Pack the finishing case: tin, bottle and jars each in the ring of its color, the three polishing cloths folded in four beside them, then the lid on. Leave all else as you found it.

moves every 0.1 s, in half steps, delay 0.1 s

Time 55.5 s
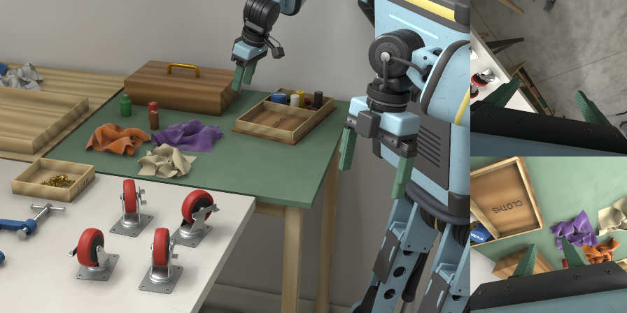C526 R504686738477596513450500413048e567607783 L555651537489599492560500420110e627616504

R507500511500502500500 B500500507
R508500508502502499500 B500500506
R508500506500502500500e509502502 B500500505
R506500507500502500500 B500500505
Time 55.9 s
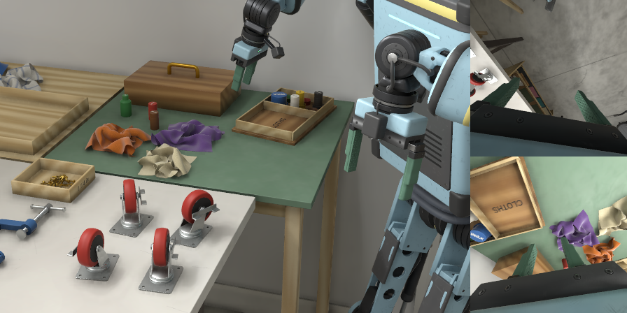C526 R503686738477596513450500414048e566605782 L558651536489599492562500421110e629616505

R504500507500502500500 B500500504
R504502505 B500500503
hold
R502500501 B500500501
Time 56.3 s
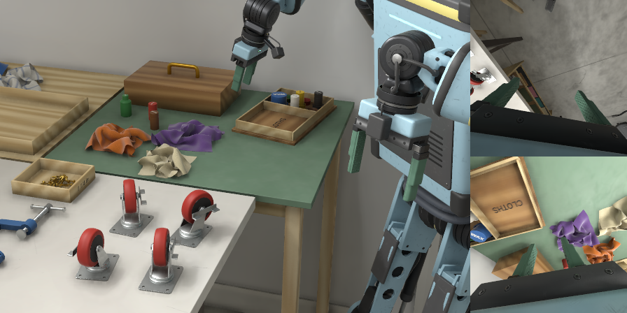C526 R503686738477596513450500414048e566605782 L559651536489599492563500422110e631616505

hold
hold
hold
R478496502498498499500
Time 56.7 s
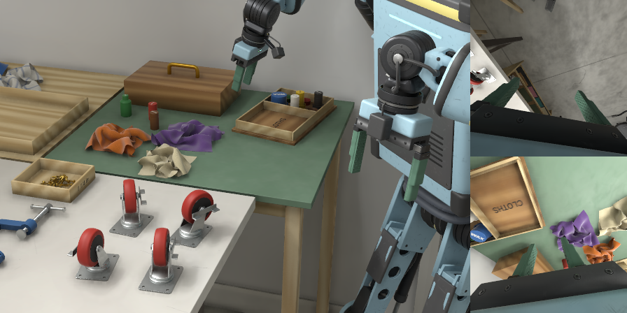C526 R504686738477596513450500413048e566605782 L559651536489599492563500422110e632616505

R452496507497496497500
R428498511498494494500
R414500513498494494500
R409500514496494495500
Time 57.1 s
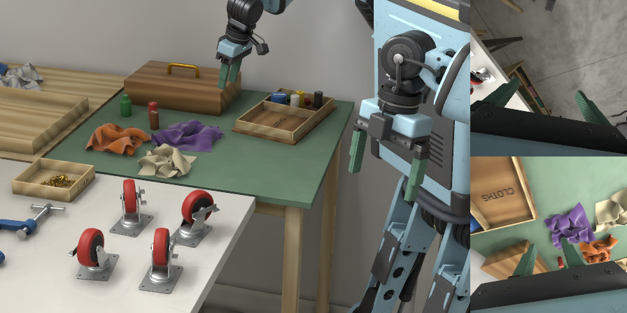C526 R492685740480597511453500412048e561608781 L559651536489599492563500422110e632616505

R409500514496492493500
R407498515496492493500
R407498515496492495500
R407500515498492494500
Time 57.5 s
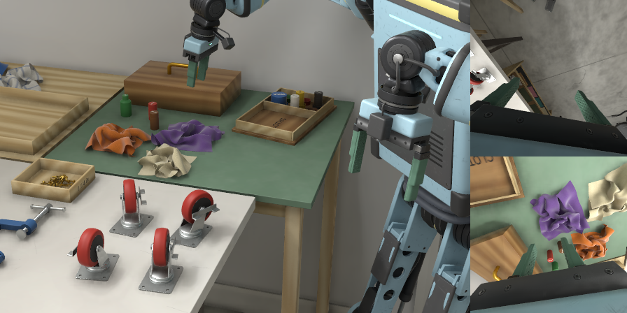C526 R471685743485599506458499409048e548618777 L559651536489599492563500422110e632616505

R407500515498494494500
R407506515498494494500
R412518513499494496500
R438546509499494498500
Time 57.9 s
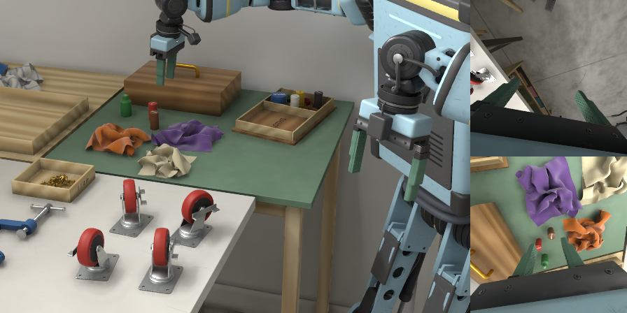C526 R451687747490599503463499407048e532629767 L559651536489599492563500422110e631616505

R464570506
R485568504502500499500e484518479
R495548504
R499524502501500502500
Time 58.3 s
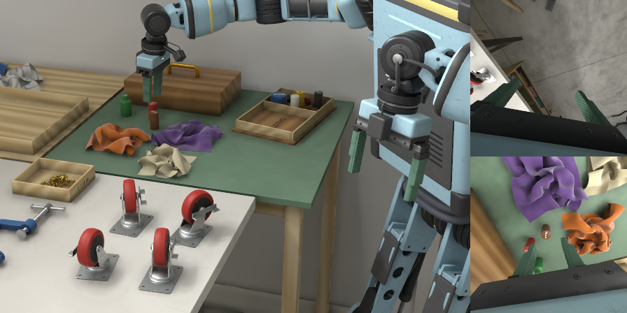C526 R444700747492600503464500407048e524636758 L559651536489599492563500422110e631616505

hold
R500500500
hold
hold
hold
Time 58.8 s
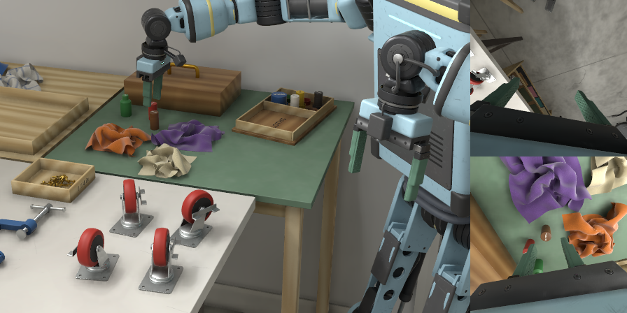C526 R444702748492600503465500406048e524637758 L559651536489599492563500422110e631616505

R500502500
hold
R500502500
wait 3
R502512501498500494496
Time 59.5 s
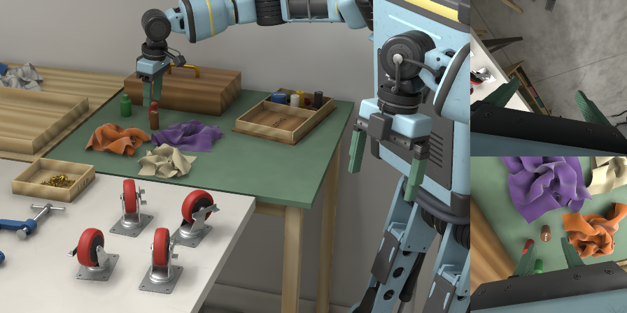C526 R444702748491600503465500406048e524637758 L559651536489599492563500422110e631616505

R505526505495500489494
R505542503495500489500
R503548503498500492500
R502542501499500496500
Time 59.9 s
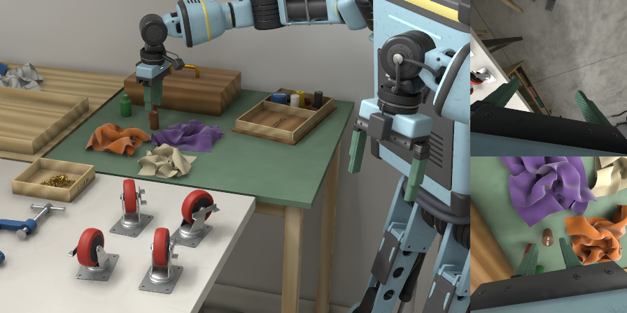C526 R445707748498600500464499407042e522640754 L559651536489599492563500422110e631616505

R501528502
R500514500
hold
hold
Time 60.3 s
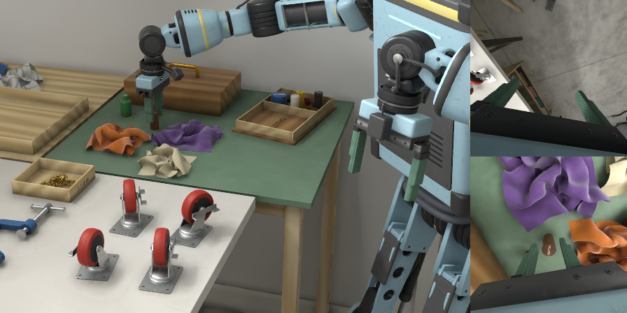C526 R445714749499600500464499407042e520643752 L559651536489599492563500422110e631616505

R500500500500500500473
hold
hold
hold
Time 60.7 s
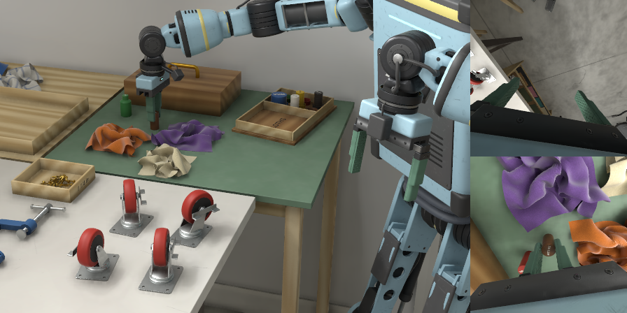C526 R445714748499600500464499407024e520643752 L559651536489599492563500422110e631616505

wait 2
R500476500
R500450500
R505426503
R516418504
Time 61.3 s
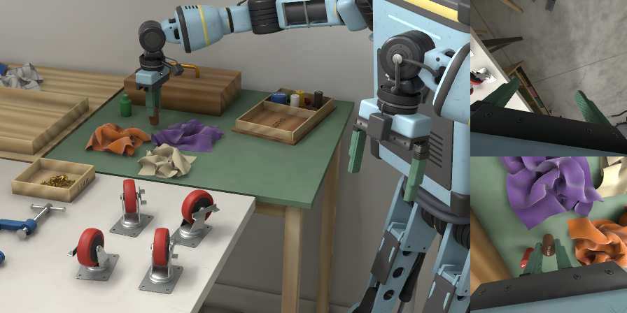C526 R445709749499600500464499407024e521640753 L559651536489599492563500422110e631616505

R542436509499504498500
R573464516499506498500
R589486521499508498500
R595496520499508498500
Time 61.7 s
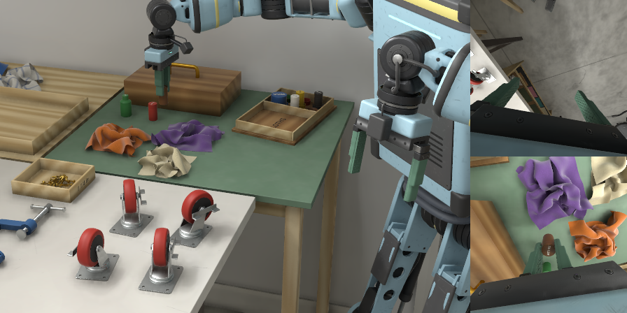C526 R454695750499600500462500407024e530633764 L559651535489599492563500422110e631616505

R596502519499508498500
R595502520498508499500
R595502520498508499500
R597502521499510498500e572440528
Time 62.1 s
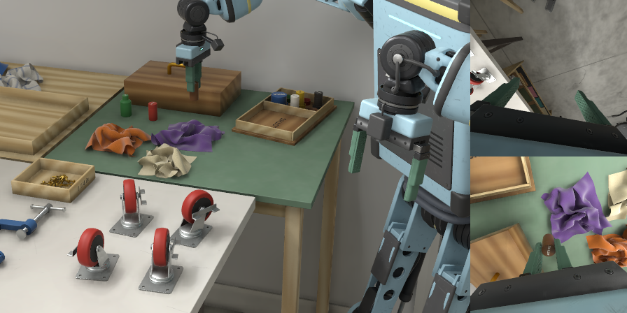C526 R474695755499600500457500410024e546620776 L559651536489599492563500422110e631616505

R597502521500510500500e570442520
R593502520498508501500
R595504520499508498500
R593500520499508498500
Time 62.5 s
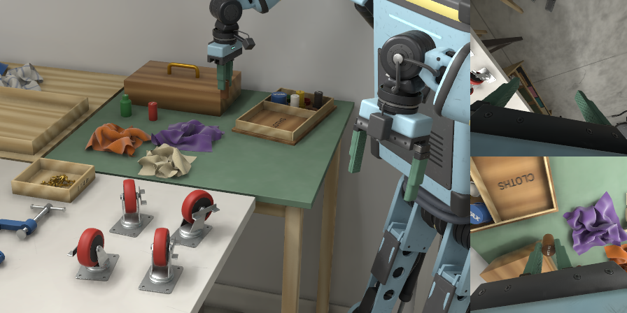C526 R495695760499600500451500413024e561606781 L559651536489599492563500422110e631616505

R593500522499508498500
R595502522500508500500
R595502520500508500500e569458494
R593500520500508500500e570464489
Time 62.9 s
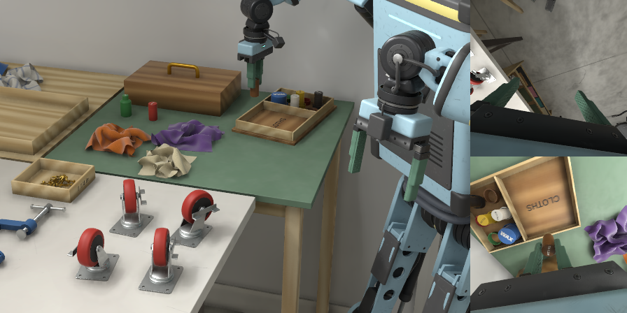C526 R516695764499600500446500416024e576594781 L559651536489599492563500422110e631616505

R593500520499508498500e567464486
R593502520499508498500
R593500520500508500500
R591506521500508500500
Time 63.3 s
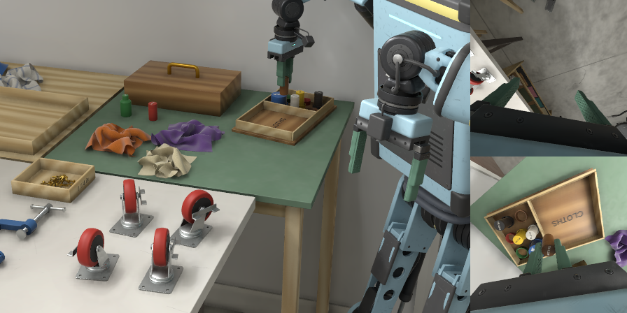C526 R537695769499600500440500420024e591586778 L559651536489599492563500422110e631616505

R577526516500508500500
R558548513499508498500e512514505
R529554507e494528516
R507544502500502500500
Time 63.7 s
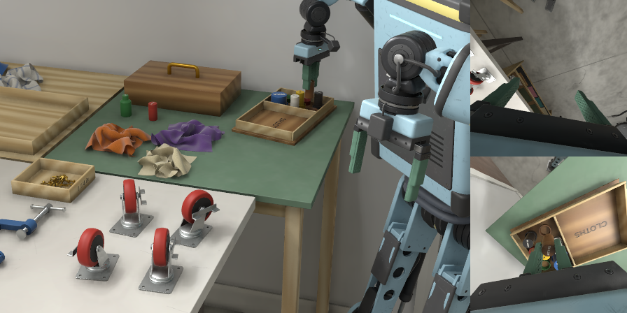C526 R554701772499600500436499423024e599583776 L559651535489599492563500422110e632616505

R501524502
hold
hold
hold
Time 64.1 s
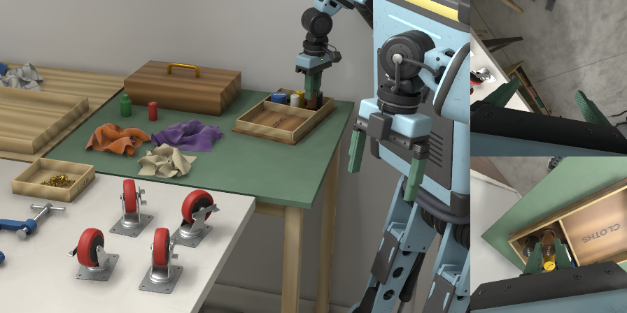C526 R555707773499600500435499424024e596587778 L559651536489599492563500422110e631616505

hold
hold
R500498500
R500496500
hold
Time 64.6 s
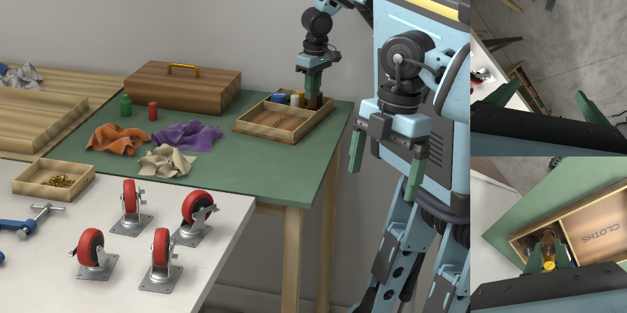C526 R555707773499600500435499424024e596587778 L559651536489599492563500422110e631616505

hold
R501504498
R501510498
R501516496
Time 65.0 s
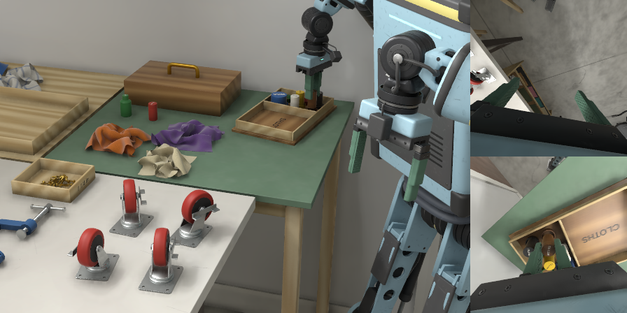C526 R555707773499600500435499424024e596587778 L559651536489599492563500422110e631616505

R501520498
R500516500
R500512500
hold
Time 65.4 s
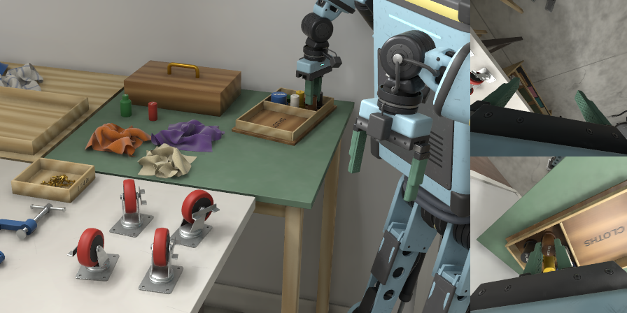C526 R555711772499600500435499424024e594589779 L559651536489599492563500422110e631616505

hold
hold
hold
R500500500500500500514
R500500500500500500509
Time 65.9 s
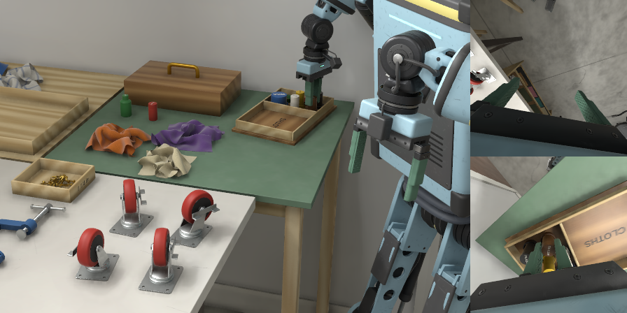C526 R556711772499600500435499424026e594590779 L559651536489599492563500422110e631616505

hold
hold
hold
hold
R500478500
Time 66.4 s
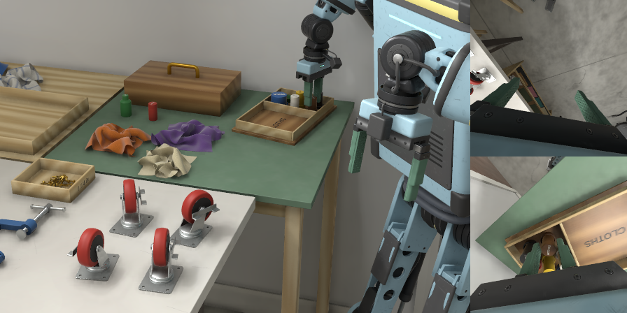C526 R555711772499600500435499424033e594590779 L559651536489599492563500422110e631616505

R498452501
R483436498e523462479
R464434497500498500504e516472483
R437458496500496500500e485494500
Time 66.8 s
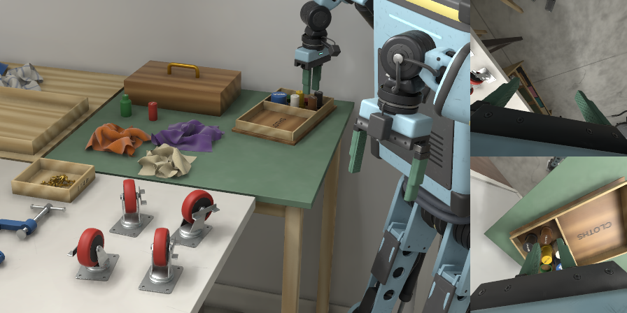C526 R553700772499600500435499424033e597584776 L559651535489599492563500422110e631616505

R414486494501494502500e455520516
R401500494501494502500e442532522
R401500494501494502500e439536521
R402500491502492501500e438538517
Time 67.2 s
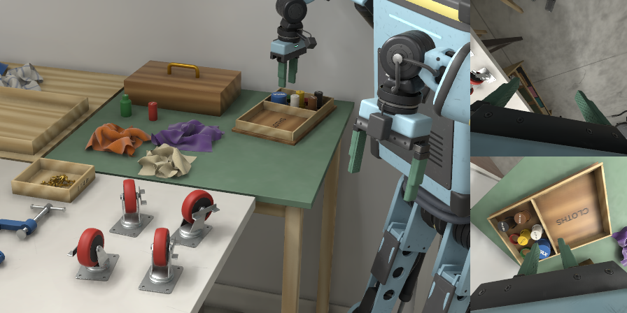C526 R534697771499600500438499421037e590586778 L559651536489599492563500422110e632616505

R403498493503492503504
R403500493501494504500
R403500493501494502500
R403500493501494502500
